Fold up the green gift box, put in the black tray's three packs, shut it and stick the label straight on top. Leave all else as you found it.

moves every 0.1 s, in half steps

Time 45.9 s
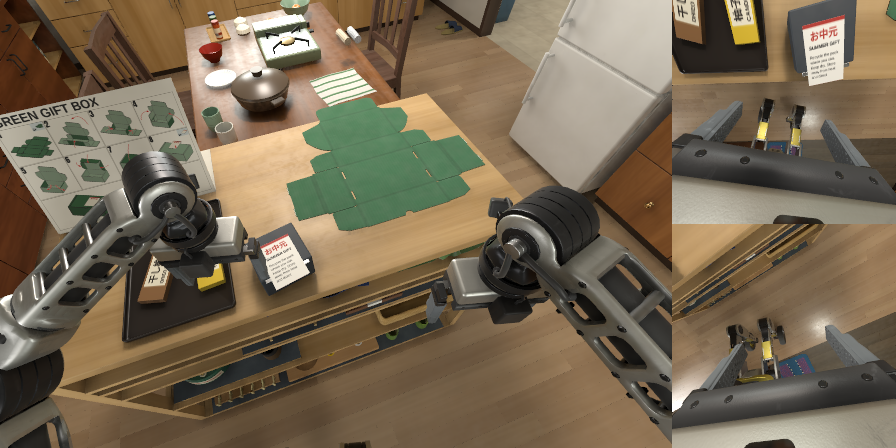C555 R544615286500600500600500507110e578582226 L449616303500600500600500507110e400593262

hold
R500496500 L500496500
R500488500e500488500 L500488500e500488500
R500476500e500474500 L500476500e498474500
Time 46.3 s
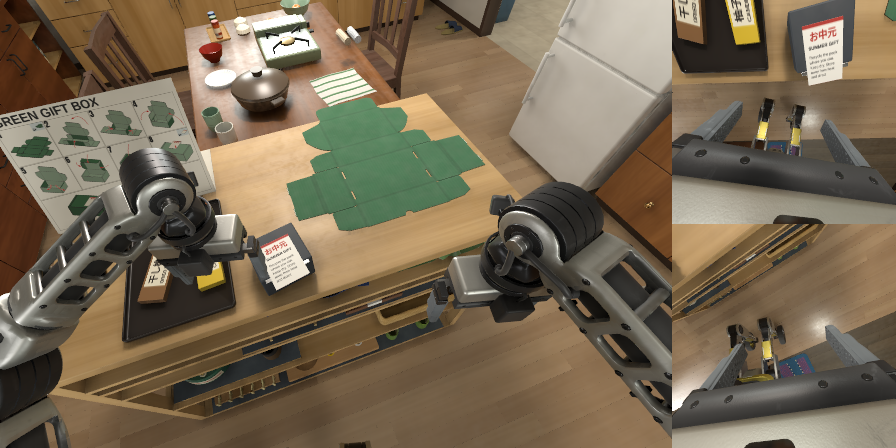C555 R544613286500600500600500507110e578581226 L449614303500600500600500507110e400592262

R500466500e502462500 L500464500e498464500
R500456500e500458500 L500456500e500458500
R500446500e496454500 L500448500e506452498
R500448500e496454500 L500448500e506454498
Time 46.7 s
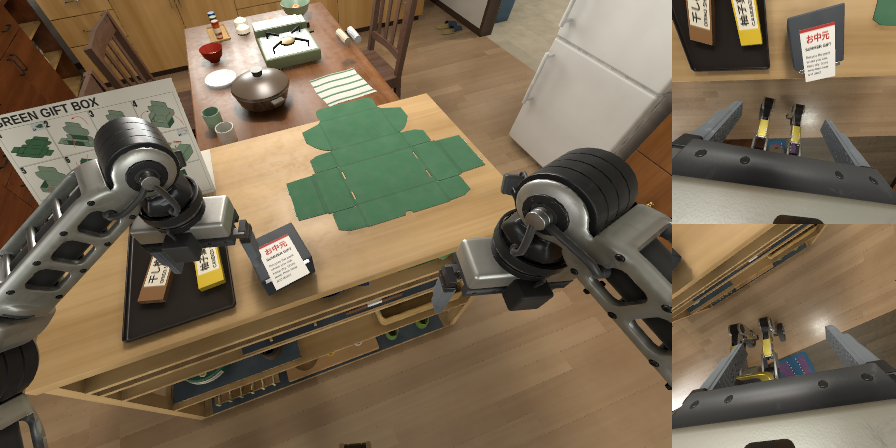C555 R544603286500600500600500507110e577572226 L449603303500600500600500507110e400583262

R500456500e498458500 L500454500e502458500
R500460500e500460500 L500460500e500460500
R500462500e500460500 L500462500e498460500
R500460500e500460500 L500460500e498460500
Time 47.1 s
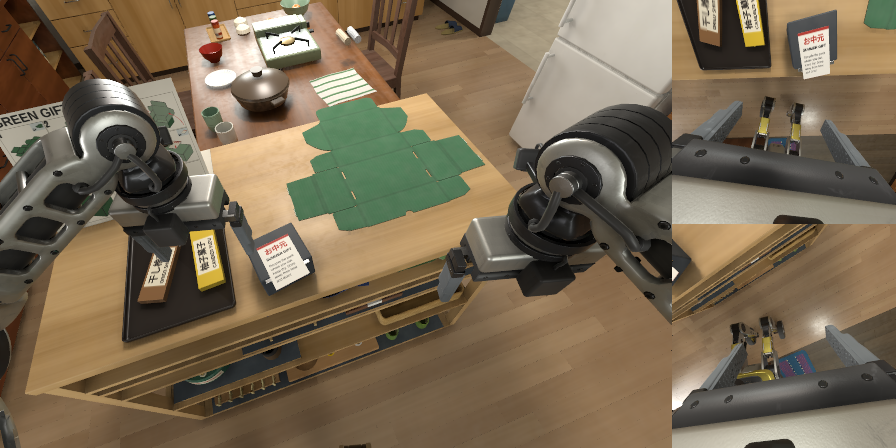C555 R544594286500600500600500507110e577563226 L449594303500600500600500507110e400574262

R500458500e500460500 L500460500e500460500
R500462500e500460500 L500462500e500460500
R500462500e500460500 L500460500e500460500
R500460500e500460500 L500460500e500460500
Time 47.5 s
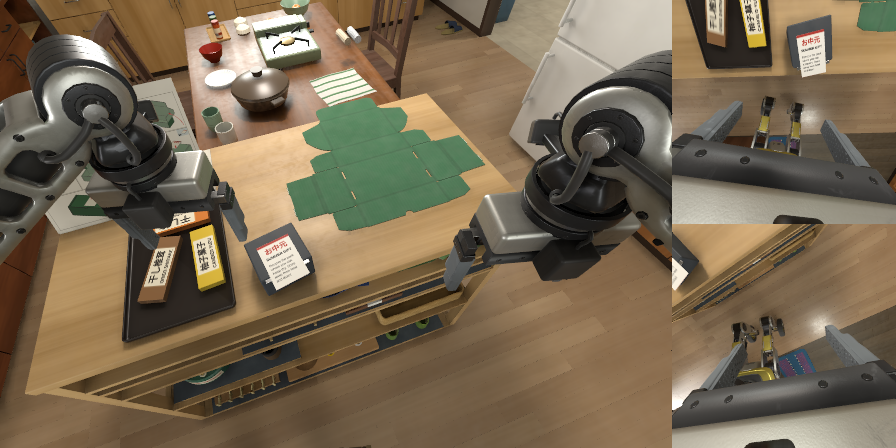C555 R544585286500600500600500507110e577554226 L449586303500600500600500507110e400565262

R500460500e502460500 L500462500e500460500
R500460500e502460500 L500460500e500460500
R500462500e502460500 L500460500e500460500
R500460500e500460500 L500460500e500460500
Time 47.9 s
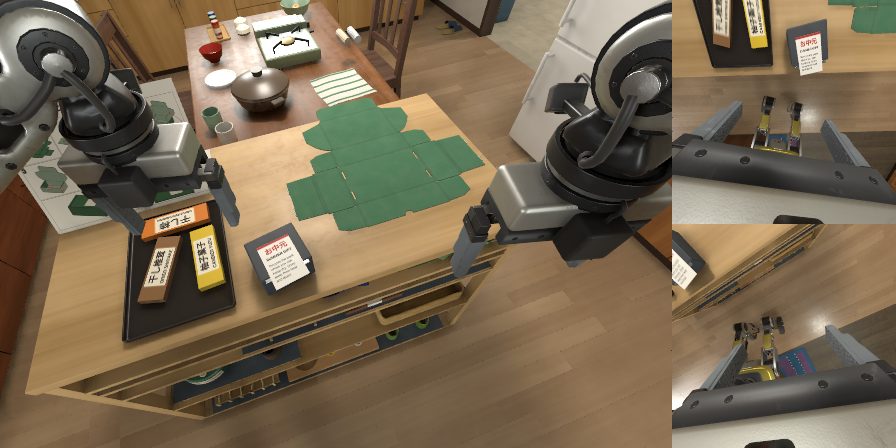C555 R544576286500600500600500507110e577546226 L449577303500600500600500507110e400557262

R500462500e500460500 L500462500e500460500
R500468500e502462500 L500468500e496464502
R500478500e506470500 L500478500e494472502
R500490500e504484500 Le496486502
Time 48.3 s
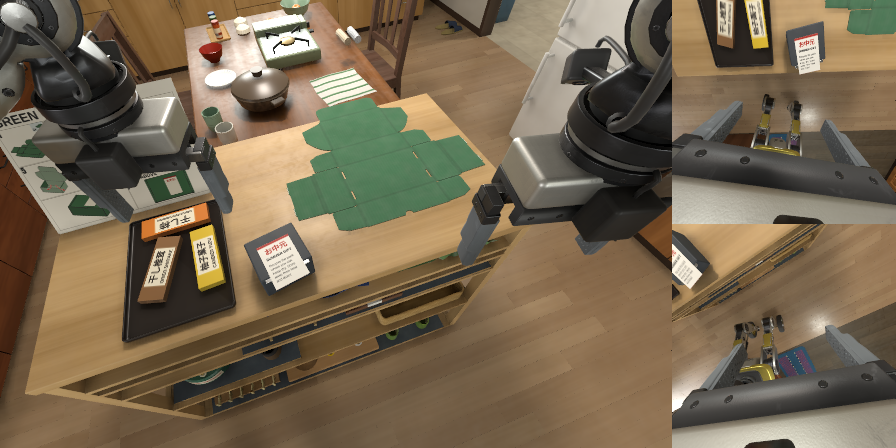C555 R544570286500600500600500507110e578538226 L449571303500600500600500507110e400549262

hold
hold
hold
hold
R512506491507512512460 L508496498499492484460e481494489
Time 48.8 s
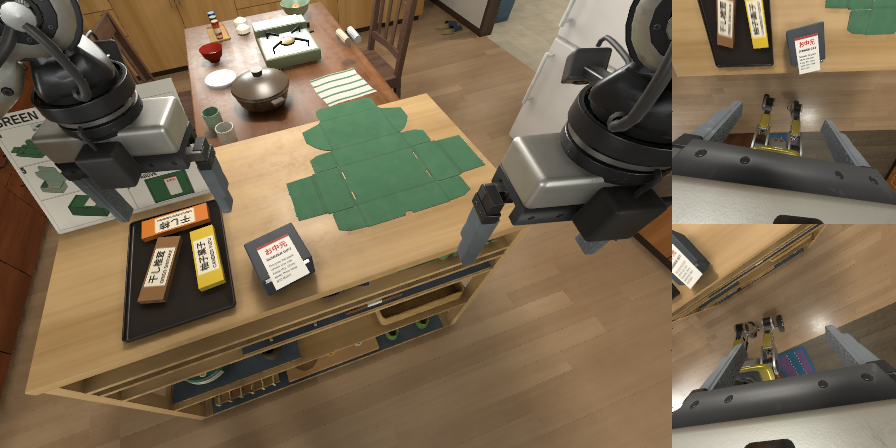C555 R544570286500600500600500507110e578537226 L449571303500600500600500507110e399549262

R519516483514526527460 L518494495498480466460e459490478
R517532479515534545460 L525484486495468448460e436500476
R503546484509538558460 L531472480488460435460e423518479
R484552495500538566460 L529462478482460433460e425532484
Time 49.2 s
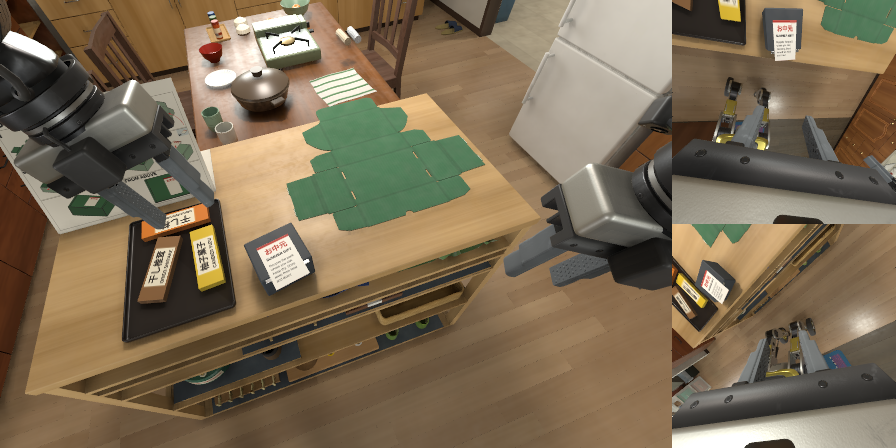C555 R547577282471595512594531485029e593555218 L454568300535594500590467528039e387549258

R466552506490534571471 L525454478476462437461e433540488
R459548514482530571500 L521446477470462438500
R455544521474528568500 L515436477464460436500
R457540527466526566500 L507430478460462438500
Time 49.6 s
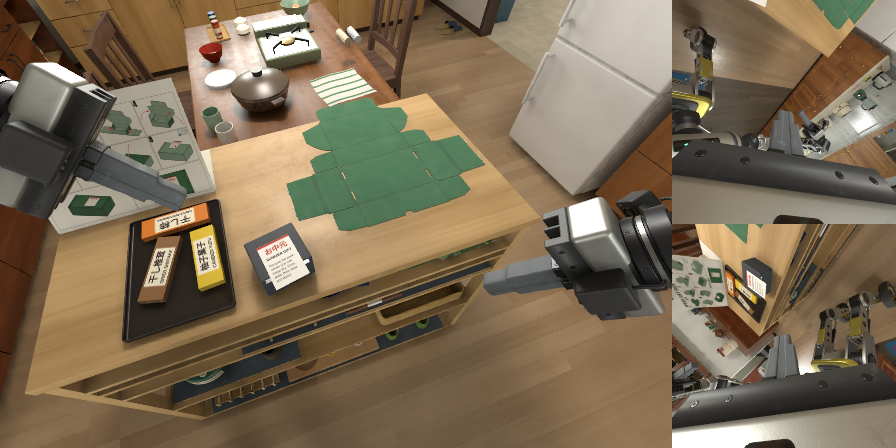C555 R538587285430570514560568459000e601584219 L459556296574567499554441561000e373557254

R464536530462526564500 L501428480458466440500
R468532536458528561500 L497430486457470444500
R470526540455530557500 L491430490455474449500
R470520542453532555500 L484428493451476447500e464522470
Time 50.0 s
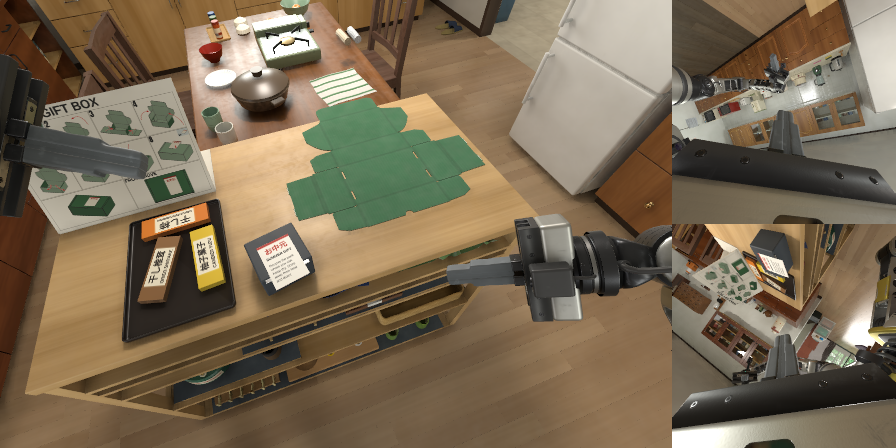C555 R531594293408536515516568428000e600603221 L458541292595532504513452587000e364564249

R470514542453532553500 L478428497447476445500
R471506544451532551500e492534492 L472432504447478447500
R471500546449530549500 L467438510445482449500
R471498546449528547500 L461442516441484447500
